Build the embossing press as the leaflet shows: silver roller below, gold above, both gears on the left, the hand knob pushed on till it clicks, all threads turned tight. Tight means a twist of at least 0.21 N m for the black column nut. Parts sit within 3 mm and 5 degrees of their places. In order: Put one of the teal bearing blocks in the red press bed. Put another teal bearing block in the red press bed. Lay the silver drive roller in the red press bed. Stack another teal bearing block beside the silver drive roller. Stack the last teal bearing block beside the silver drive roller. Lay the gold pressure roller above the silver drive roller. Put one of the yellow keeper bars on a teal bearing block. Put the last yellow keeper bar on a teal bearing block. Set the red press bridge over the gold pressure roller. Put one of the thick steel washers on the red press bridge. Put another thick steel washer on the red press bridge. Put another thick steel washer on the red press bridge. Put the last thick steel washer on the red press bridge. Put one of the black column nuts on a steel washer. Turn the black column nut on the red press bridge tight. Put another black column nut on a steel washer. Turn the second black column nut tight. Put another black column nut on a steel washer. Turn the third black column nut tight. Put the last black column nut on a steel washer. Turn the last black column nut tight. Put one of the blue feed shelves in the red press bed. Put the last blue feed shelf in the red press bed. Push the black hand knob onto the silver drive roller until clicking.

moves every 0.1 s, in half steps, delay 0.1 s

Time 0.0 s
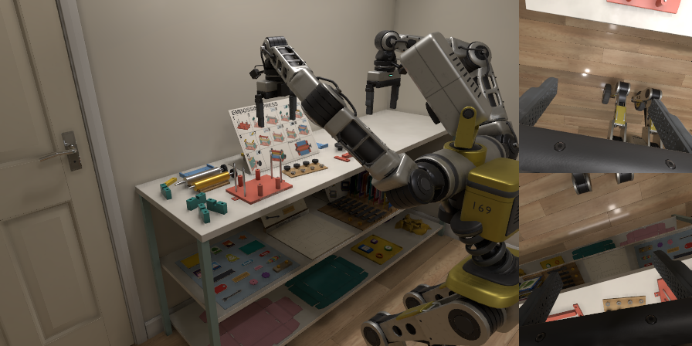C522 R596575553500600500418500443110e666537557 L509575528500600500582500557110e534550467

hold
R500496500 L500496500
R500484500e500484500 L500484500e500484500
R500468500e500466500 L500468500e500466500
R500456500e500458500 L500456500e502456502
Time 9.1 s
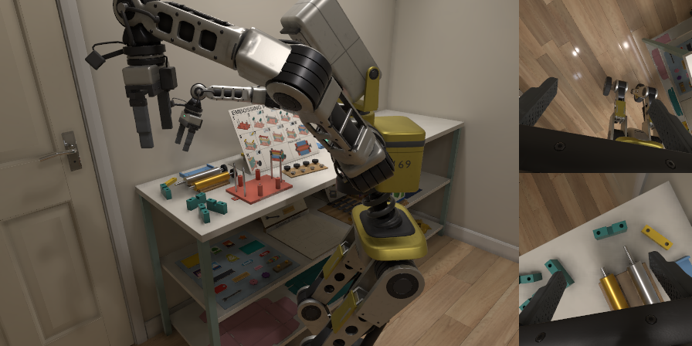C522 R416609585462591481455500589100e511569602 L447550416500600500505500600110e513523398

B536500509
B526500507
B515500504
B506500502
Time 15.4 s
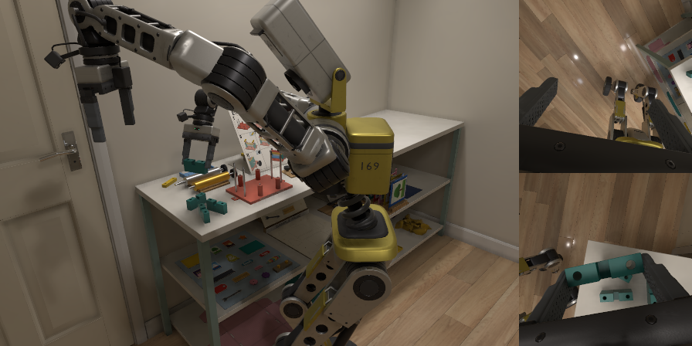C522 R444607529479591463413500549080e498567603 L424550431500600500517500599110e487523404

L500500502 B500500429
B500500429
B500500432
B500500438
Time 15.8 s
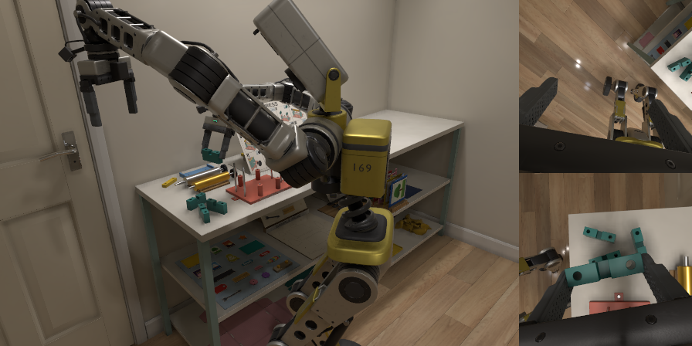C522 R455607551472591469425500567080e524567612 L414550460500600500538500593110e470523420

B500500447
B500500459
R498500498 L500500498 B500500473
B500500487
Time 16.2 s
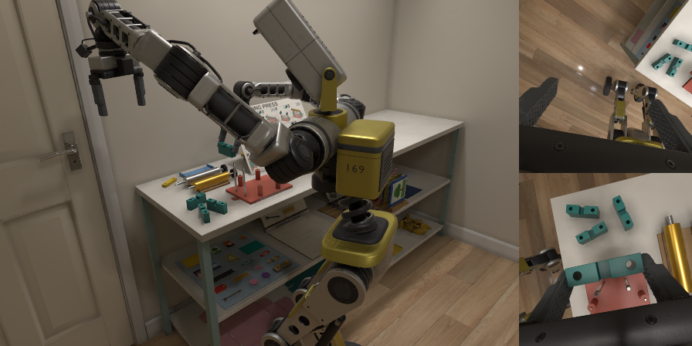C522 R466607565467591473436500577080e545567614 L412550481500600500551500586110e460523434

R498500498 L499500496
hold
L500500498
hold
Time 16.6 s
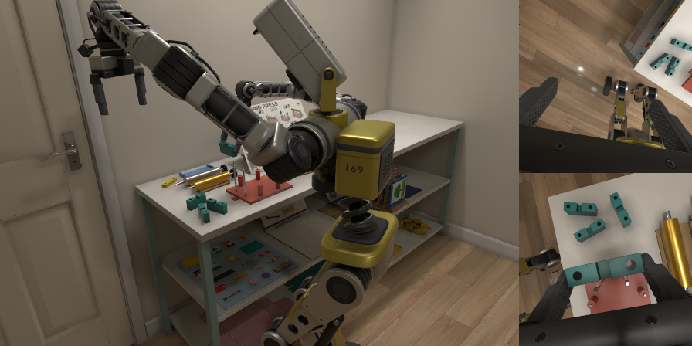C522 R466607565467591474437500578080e547567614 L411550482500600500552500585110e459523436

hold
hold
R513510508
R524520515
R532530520498500500500
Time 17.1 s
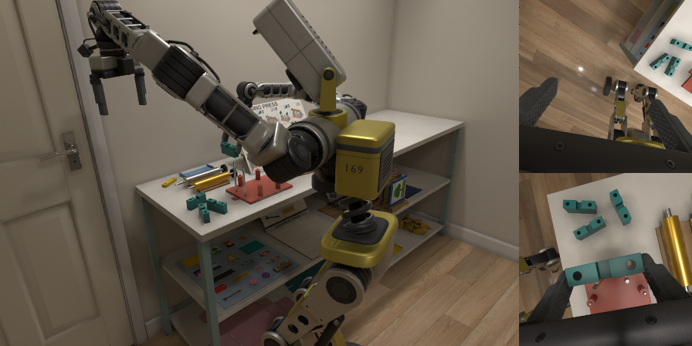C522 R468609567467591474437499578080e548567615 L411550482500600500552500585110e459523436

R534538520
R524540515
R511534507
R502520500
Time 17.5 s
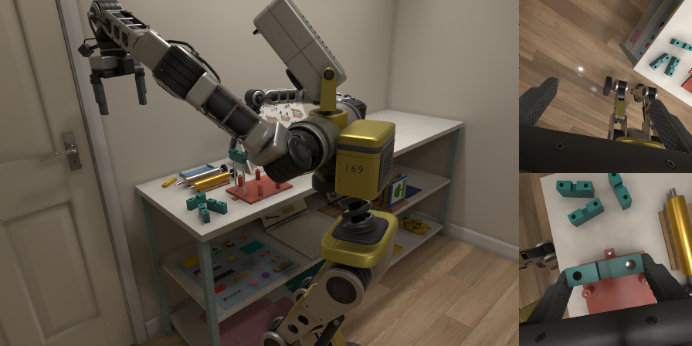C522 R474616570467590473437500578080e556571617 L411550482500600500552500585110e459523436

hold
hold
hold
R500500502500498500500
R502504502
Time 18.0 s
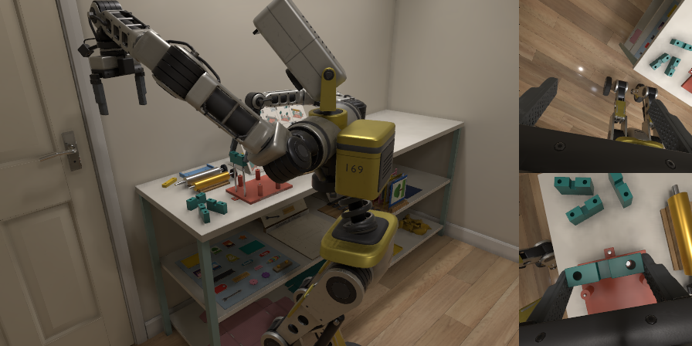C522 R474618570467590473437500578080e557573617 L411550482500600500552500585110e459523436

R502508500
R500510500
R500510500
R500510500
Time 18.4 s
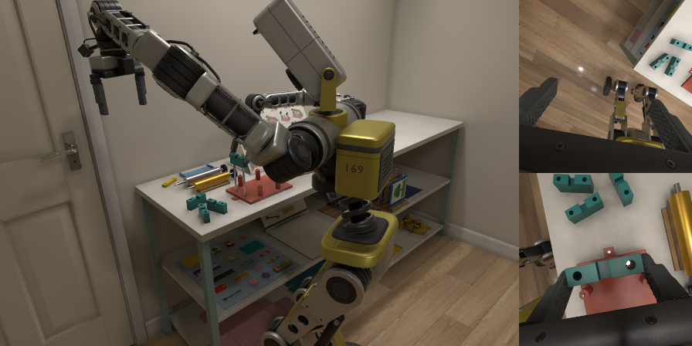C522 R474620571467591473436500577080e557573617 L411550482500600500552500585110e459523436

R500510500
R500510500
R500510500
R500510500
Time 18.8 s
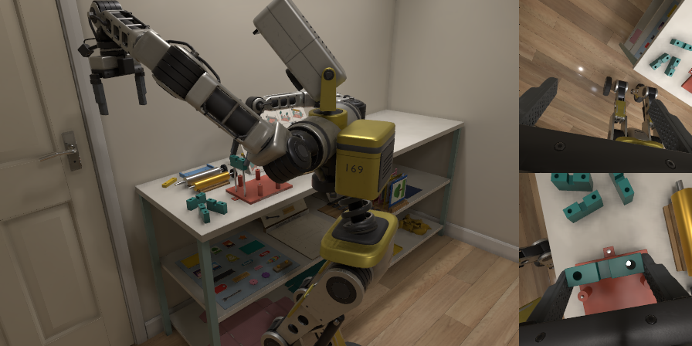C522 R474622570467590473436500577080e557574617 L411550482500600500552500585110e459523436

R500508500
R498506500500498500500
R498504498500500500500
R500502496500504500500
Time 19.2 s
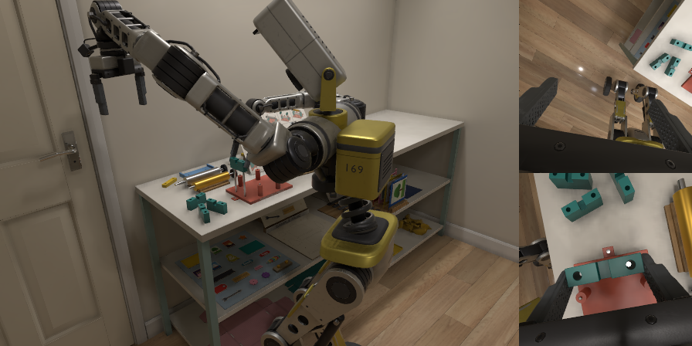C522 R474624570468591473436500577080e557575617 L411550482500600500552500585110e459523436

R502500498
R504500500500496500500
R504502502
R502502502498502500500
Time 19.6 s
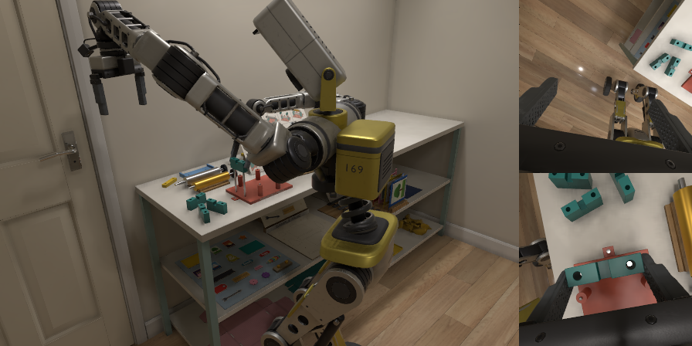C522 R474624570467591473436500577080e557575617 L411550482500600500552500585110e459523436

R500502504
R498502504
R498502502
R500502498
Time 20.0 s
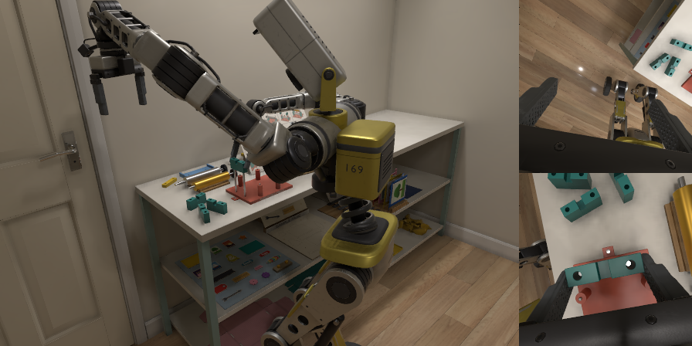C522 R474625571467590472437501577080e557576617 L411550482500600500552500585110e459523436

R500502498502498500500
hold
R500498500500500500500
hold
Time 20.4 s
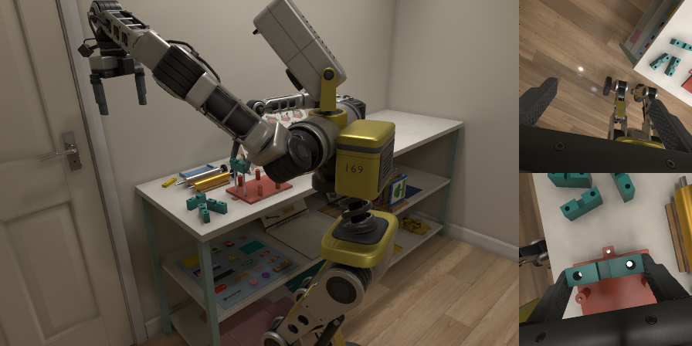C522 R474625570467591473436500577080e557576617 L411550482500600500552500585110e459523436

hold
R500520500
R500540500
R500552500
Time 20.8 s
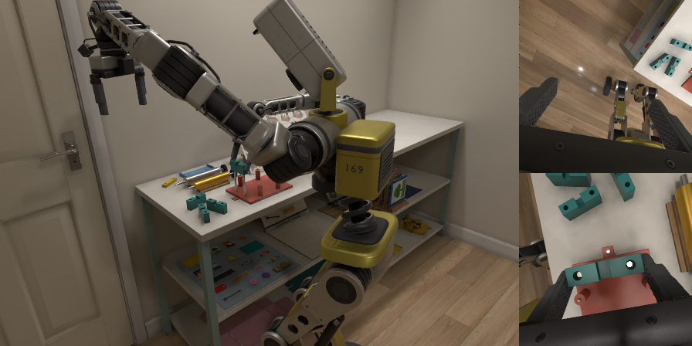C522 R474628570467591473436500577080e557576617 L411550482500600500552500585110e459523436

R500558500e500516500
R502562500
R502558500
R500548500
